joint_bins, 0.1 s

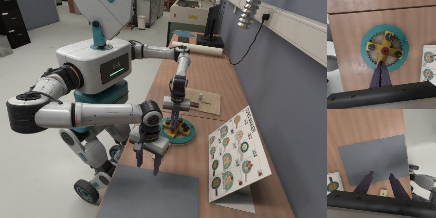R joints 112 48 -113 96 -76 83 135, 484 -262 141, 0 0 -100, -100 1 0, 60. L joints 94 22 -96 96 -87 85 5, 450 62 92, 0 0 -100, 92 38 0, 3. Torso joints 244. Base. Camera 690 -639 730, -32 74 -59, 89 45 8

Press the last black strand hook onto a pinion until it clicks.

127 128 127 128 127 127 128 119 125 128 129 128 125 128 128 0 131 128 128 128
